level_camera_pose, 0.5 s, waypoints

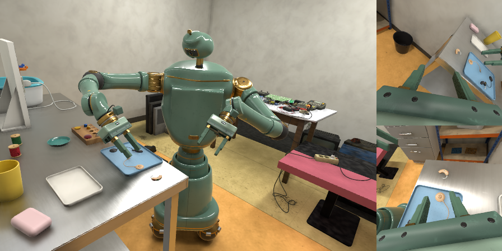R -170 378 672, 67 70 -24, -36 2 -93, 45. L 102 366 719, -51 60 -61, -86 -33 39, 65. Camera 445, 3 37 93, 100 -7 0
R457594418567570476464502407045 L526592430449560439414467539065

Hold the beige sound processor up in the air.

R448595424576562519524501403045 L497596418480560423402492519065
